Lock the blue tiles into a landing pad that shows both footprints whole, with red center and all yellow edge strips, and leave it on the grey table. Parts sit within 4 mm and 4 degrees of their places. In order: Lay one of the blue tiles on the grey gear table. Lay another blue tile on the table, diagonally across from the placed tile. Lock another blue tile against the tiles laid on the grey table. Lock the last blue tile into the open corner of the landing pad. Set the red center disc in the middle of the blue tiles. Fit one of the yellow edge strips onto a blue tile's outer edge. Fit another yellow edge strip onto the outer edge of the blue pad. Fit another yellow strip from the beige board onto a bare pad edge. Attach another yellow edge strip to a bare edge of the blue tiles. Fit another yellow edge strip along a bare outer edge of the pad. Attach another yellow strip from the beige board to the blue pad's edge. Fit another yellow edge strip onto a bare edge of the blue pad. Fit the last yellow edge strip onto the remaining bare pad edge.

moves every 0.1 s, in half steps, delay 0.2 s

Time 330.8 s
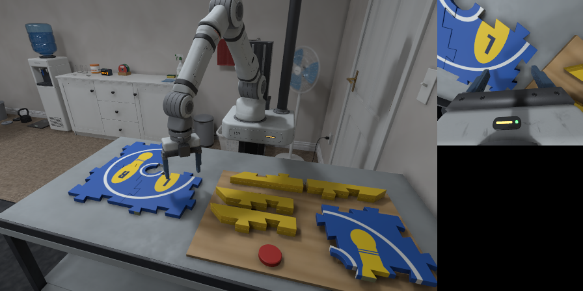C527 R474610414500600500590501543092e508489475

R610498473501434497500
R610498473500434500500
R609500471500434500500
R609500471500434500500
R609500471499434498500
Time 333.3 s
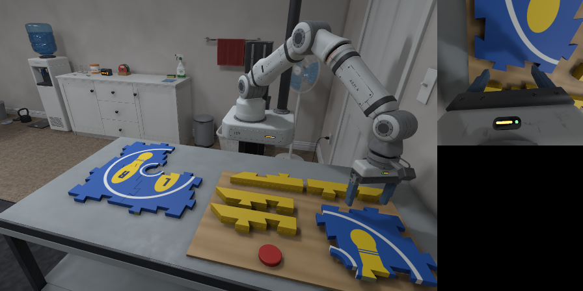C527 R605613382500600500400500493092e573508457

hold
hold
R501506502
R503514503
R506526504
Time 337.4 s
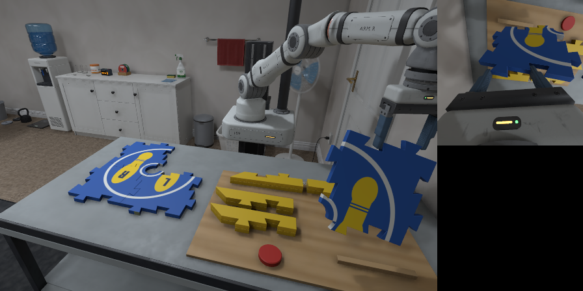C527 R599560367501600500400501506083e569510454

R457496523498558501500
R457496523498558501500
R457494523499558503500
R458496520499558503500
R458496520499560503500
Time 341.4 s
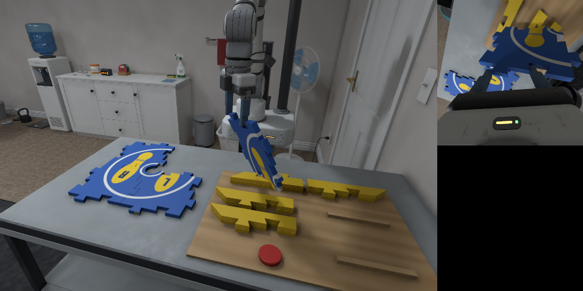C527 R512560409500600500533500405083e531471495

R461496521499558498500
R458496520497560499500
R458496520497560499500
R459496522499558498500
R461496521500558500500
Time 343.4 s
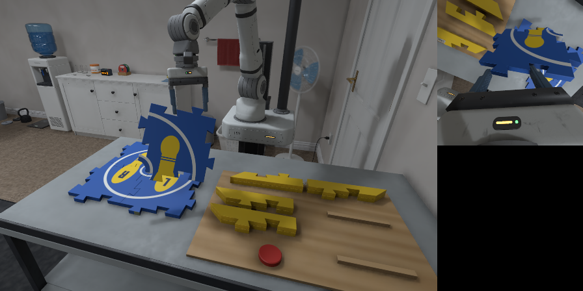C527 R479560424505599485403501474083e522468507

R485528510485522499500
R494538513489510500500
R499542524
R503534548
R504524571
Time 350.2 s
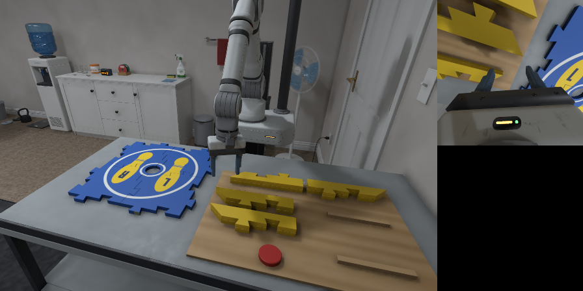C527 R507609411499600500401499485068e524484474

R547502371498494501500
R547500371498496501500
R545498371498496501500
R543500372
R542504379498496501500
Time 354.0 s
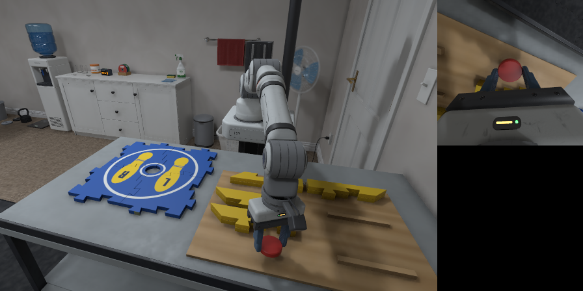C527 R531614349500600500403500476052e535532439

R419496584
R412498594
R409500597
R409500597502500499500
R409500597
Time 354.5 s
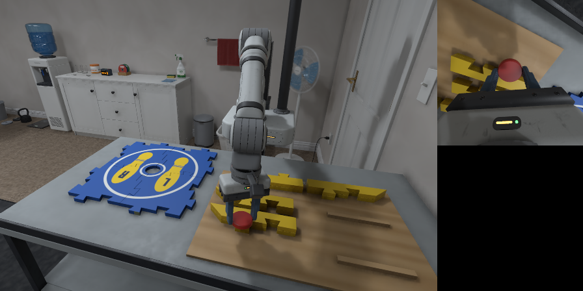C527 R513611366500600499403500476052e526511450

R408498595
R408498595
R408500595
R408500595
R410500596
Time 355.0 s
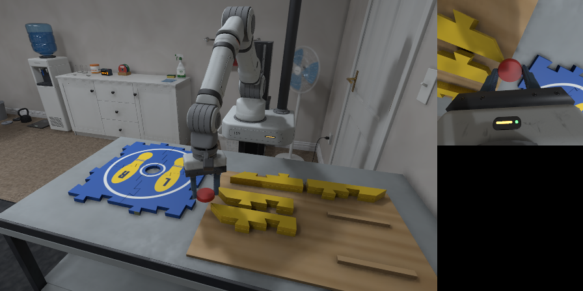C527 R489611391500600500403500476052e514498463

R410498596
R408498595
R408500595
R408500595
R412500594
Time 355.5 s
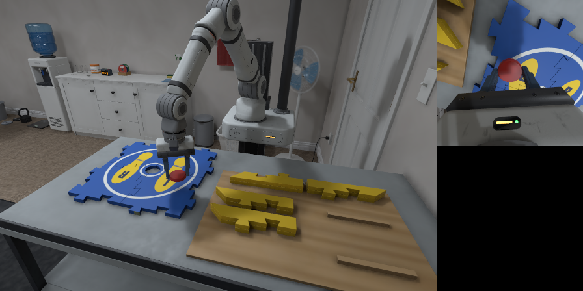C527 R464611416500600499403500476052e502491476

R418500587
R428504575
R448520554
R468538534
R484540515
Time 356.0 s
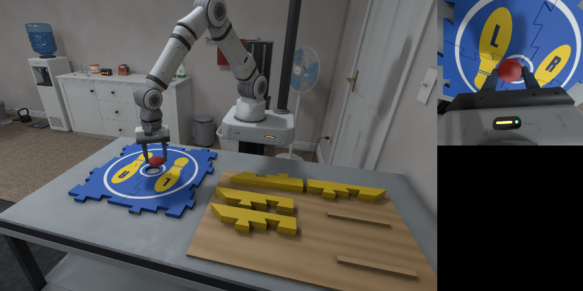C527 R442611439500600499403500476052e491489487

R495532504
R500518500
hold
hold
hold
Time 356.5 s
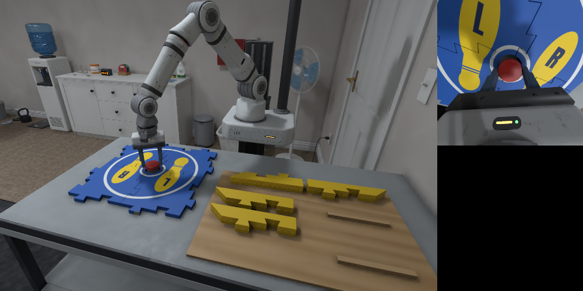C527 R438619443500600500403500476052e486493487

hold
R500502496
R502506493
R502510493
R500512496
R500512500
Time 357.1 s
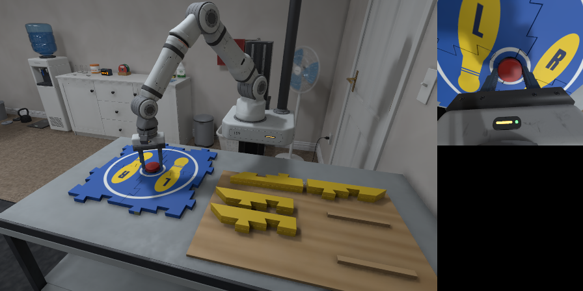C527 R438621442500600500403500476052e486494486

R500510500
R500508500
hold
hold
hold
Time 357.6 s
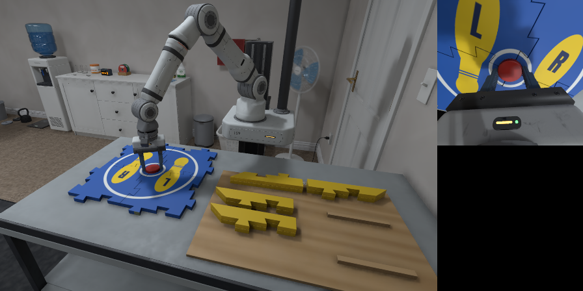C527 R438623442500600500403500476052e485495485

R500496500
R500492500
R500488500
R500488500
R500490500
hold
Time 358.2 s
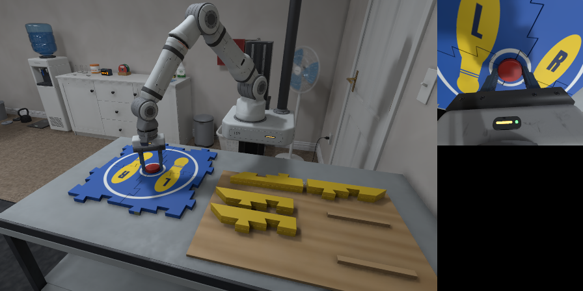C527 R438621442500600500403500476052e486495485

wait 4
R499500498
R499504498
R499508498
R500510500
R500508500
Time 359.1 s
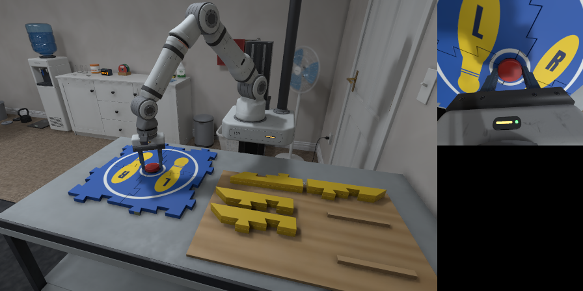C527 R438621442500600500403500476052e486494485

hold
R500502500
hold
hold
R500502500499500498511
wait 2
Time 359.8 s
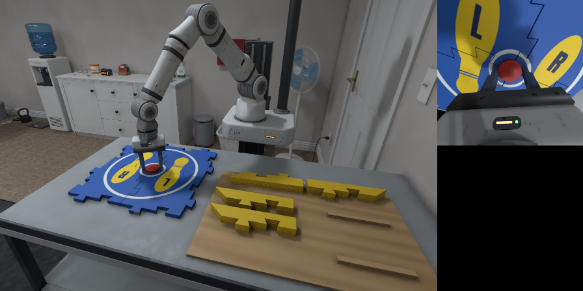C527 R438622442500600500403499476052e485495485

hold
R500494500
R500486500
R500480500500500500460
R501480502
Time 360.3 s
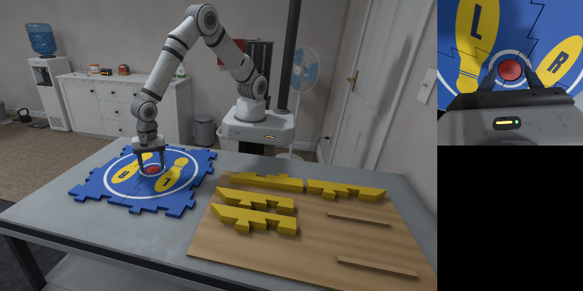C527 R438622442500600500403500476063e485495485

R500484500
R500490500
hold
R500502500
R500506500
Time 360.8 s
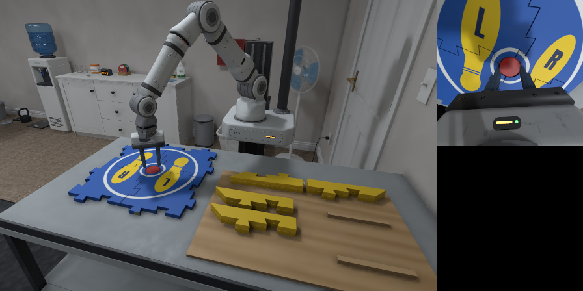C527 R438618442500600499403500476036e487493486

R500510500
R500514500
R500516500
R500516500
R500514500
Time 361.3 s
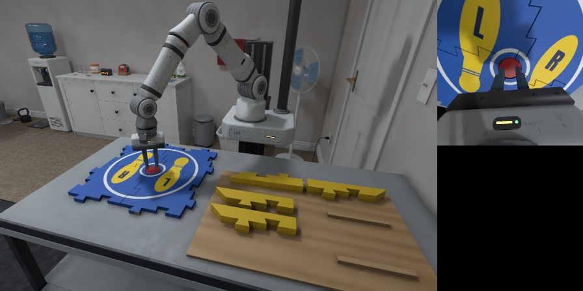C527 R438620442500600500403500476023e486494486

R500512500
hold
hold
R501498502
R501492502
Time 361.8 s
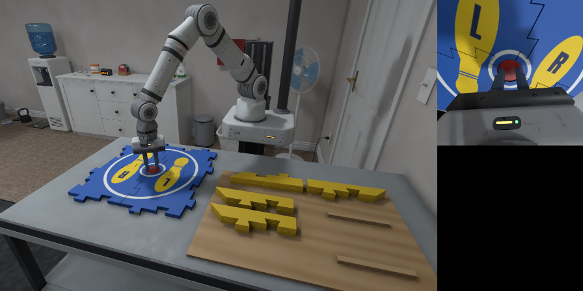C527 R438623442500600499403500476023e485496485

R500482500
R502470499
R505454496
R510440492500496500534
R528444479500490500500
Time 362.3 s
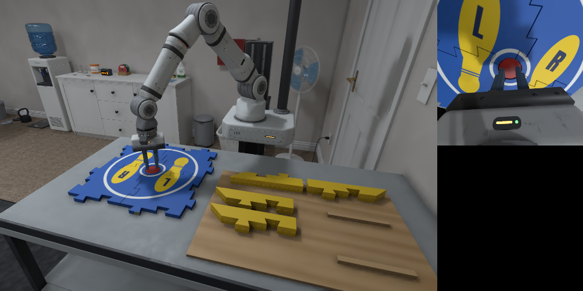C527 R438620442500600500403500476023e486494486

R548458464500484500500
R571478445500476500500
R588492432500470500500
R597498424500466500500
R600500421500464500500
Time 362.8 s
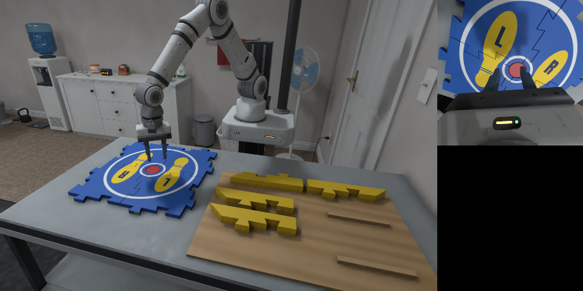C527 R447608434500600499406500466047e495487486

R600500421500464500500
R603500422500464500500
R603498422500466500500
R600498421499466498500
R600500421499466498500
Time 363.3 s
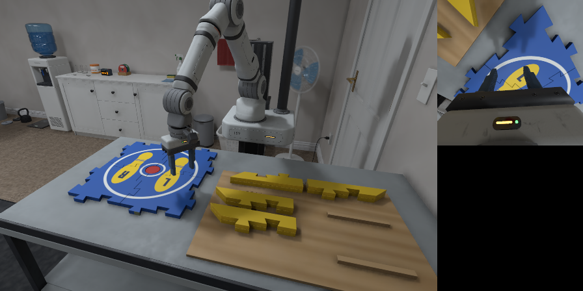C527 R474608414500600500422500438057e508488476

R600500421499464498500
R600498421500464500500
R601500423500464500500
R600500421499466498500
R597500424499466498500
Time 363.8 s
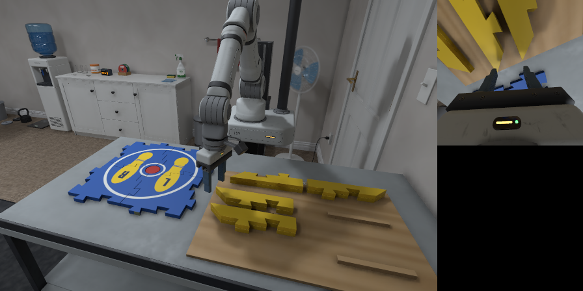C527 R500608394500600500445500416057e521493466

R588504432500470500500
R573508444500476500500
R548512463497484499500
R524514480497490499500
R510510492
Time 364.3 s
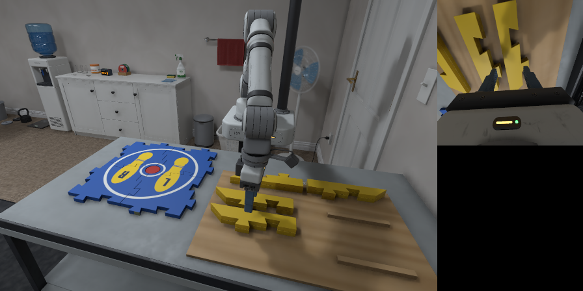C527 R524609376500600501471501404057e532502456

hold
hold
hold
hold
hold
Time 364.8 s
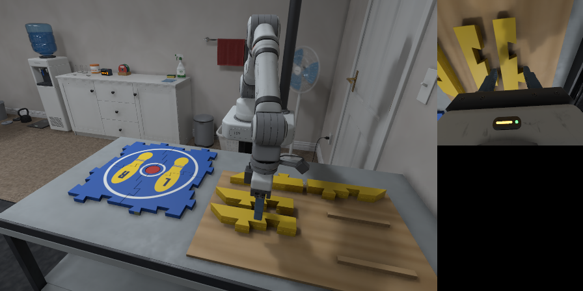C527 R528611373500600500475500403057e534504454

R501506502
R500514504
R500526504
R500532504
R501528504
R501520502500500500460
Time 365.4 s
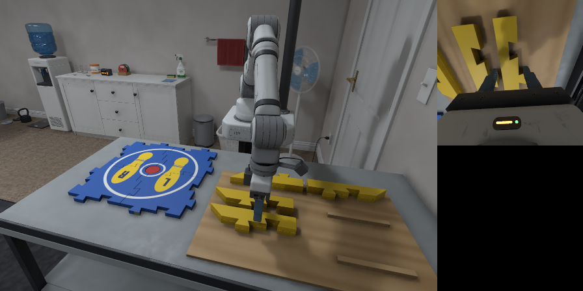C527 R528613374500600499475500403057e534505453

R500510500500500500460
R500506500500500500460
R500502500500500500460
R500500500500500500460
R500500500500500500490
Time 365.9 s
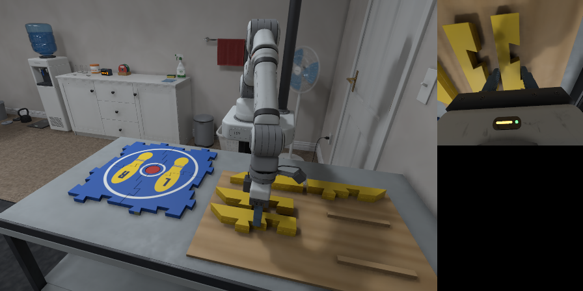C527 R528618374500600500475500403044e534507452

R500500500500500500490
R500500500500500500490
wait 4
R500488500
R498474501500498500500
R492462501500492500500
R484460504500484500500
R472472504500470500500
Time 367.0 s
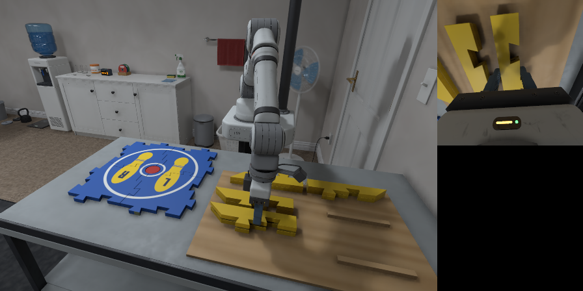C527 R528616374500600500475500403043e534506452

R461488504500456500500
R451496506502444499500
R443500507503438501500
R441500508501436502500
R441500508500434500500
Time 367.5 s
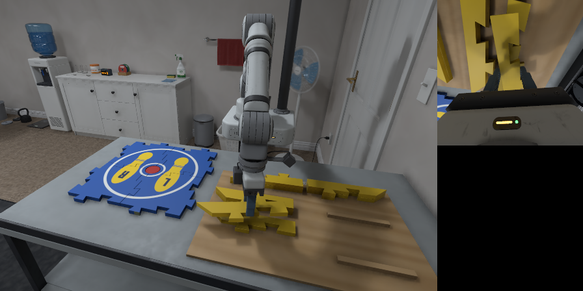C527 R520611375501600500506500400043e530504454

R441498508500434500500
R439498508500434500500
R439498508500434500500
R441498508500434500500
R440498506501434502500
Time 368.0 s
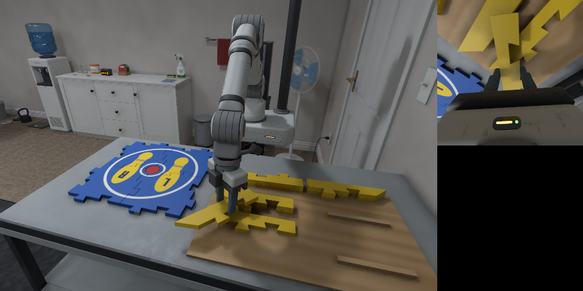C527 R504611376500600500561500421043e522504455

R440500506501434502500
R441500508502432499500
R441498508502432499500
R441498508500434500500
R440498506500434500500
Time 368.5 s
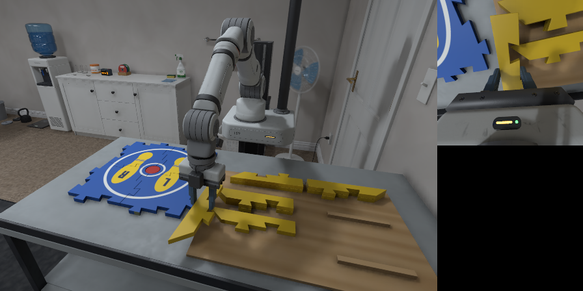C527 R488611378500600500595500469043e514507456

R441500508500434500500
R441498508500434500500
R441498508500434500500
R440498506500434500500
R440500506500434500500
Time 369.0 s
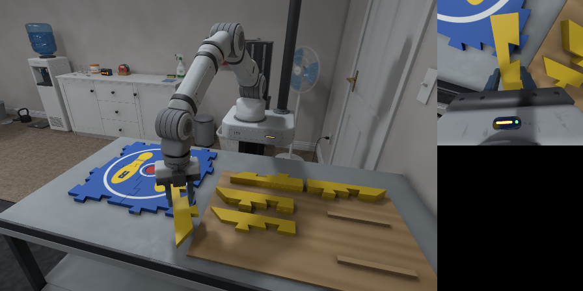C527 R473611380500600500596500528043e506510456

R441498508500434500500
R442498509500432500500
R443498507500434500500
R448502505500442500500
R457506506500454500500
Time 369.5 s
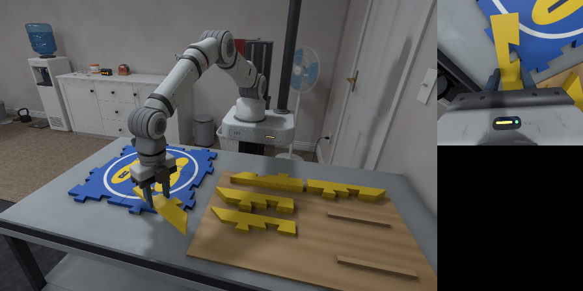C527 R457611381500600500563500578043e498516457

R469520503498466501500
R482534503500478500500
R492538501500490500500
R498532501
R500516500
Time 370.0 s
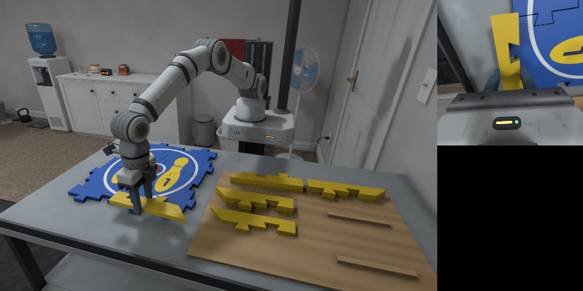C527 R447615382500600500529500596043e492522457

hold
hold
hold
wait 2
R504502499500498500500
R506506498
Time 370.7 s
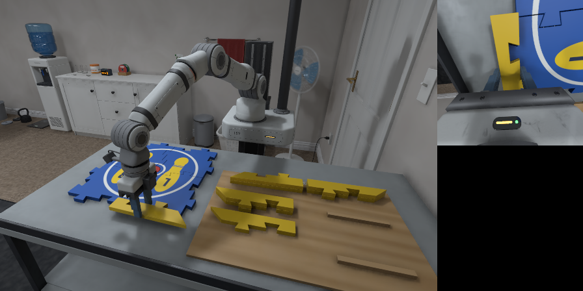C527 R447619382500600500528500596043e492524456

R506510498500498500500
R502512499
R500512500
R501510502
R501504502
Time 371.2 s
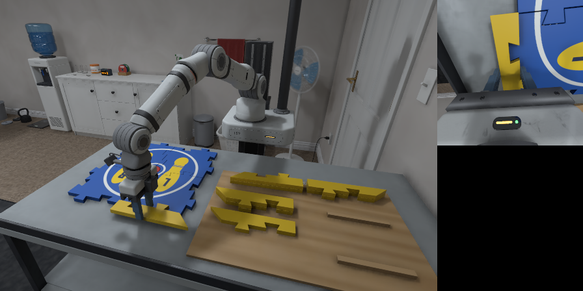C527 R448621382500600500527500596043e492525455

hold
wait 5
R501498502500500500510
R501498502500500500509
hold
hold
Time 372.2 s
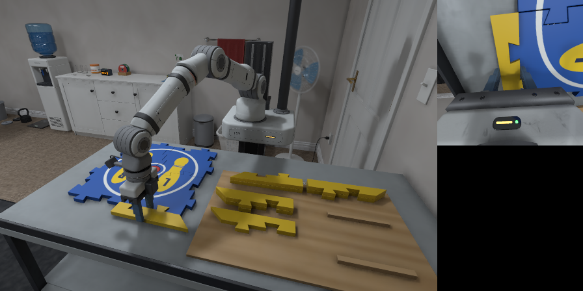C527 R448623382500600500527500596043e492526455

R500492500
R500480500
R504462500
R513444499
R535444497500500500506
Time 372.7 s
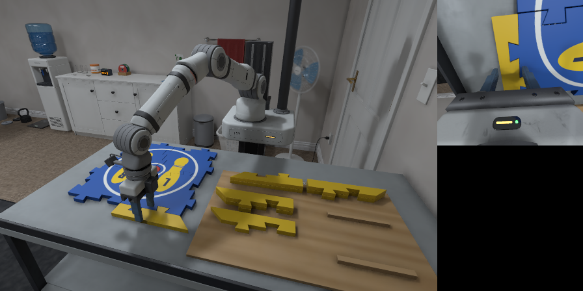C527 R448621382500600500527500596052e492525455

R564456493
R595476490
R619490487
R632498486500498500500
R636500487
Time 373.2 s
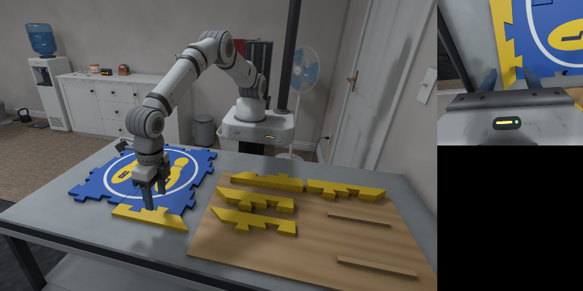C527 R460610381500600500527500596058e500514457

R636500487
R636498487
R635498485
R635500485
R625504486500498500500
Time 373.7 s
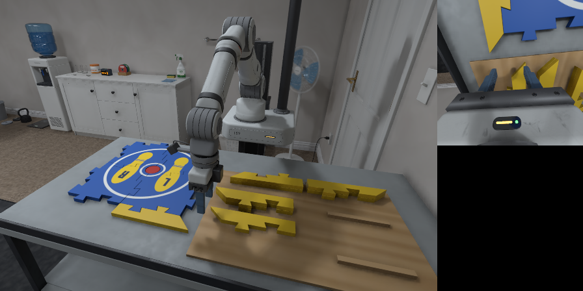C527 R495610377500600500526500596058e518505456

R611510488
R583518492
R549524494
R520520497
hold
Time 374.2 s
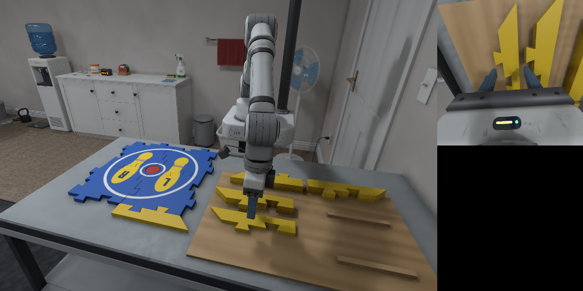C527 R525612374499600500526500597058e533504454

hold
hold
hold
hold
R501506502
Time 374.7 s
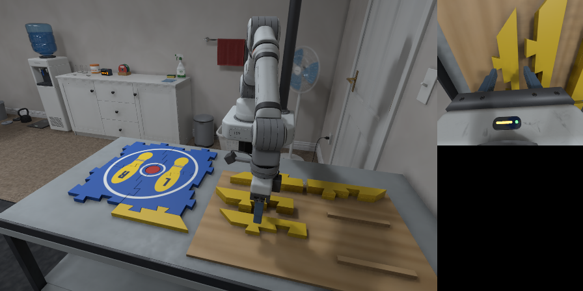C527 R528614374500600500526500597058e534505453

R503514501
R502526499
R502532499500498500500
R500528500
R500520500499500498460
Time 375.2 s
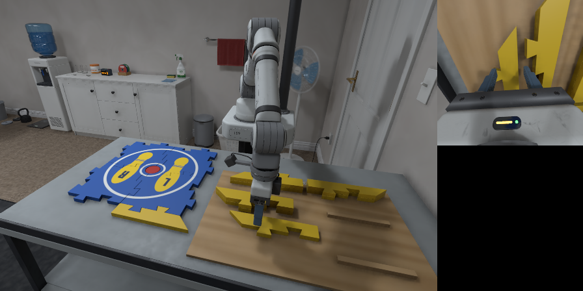C527 R528617374500600500526500597058e534507452

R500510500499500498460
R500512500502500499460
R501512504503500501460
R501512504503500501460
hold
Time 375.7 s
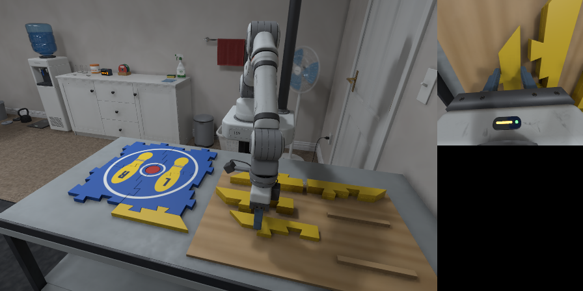C527 R528621374500600499525501597040e534509451

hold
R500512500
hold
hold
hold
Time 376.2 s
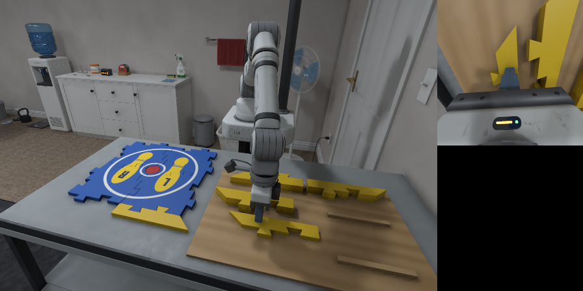C527 R528621374500600500525500597000e534509450

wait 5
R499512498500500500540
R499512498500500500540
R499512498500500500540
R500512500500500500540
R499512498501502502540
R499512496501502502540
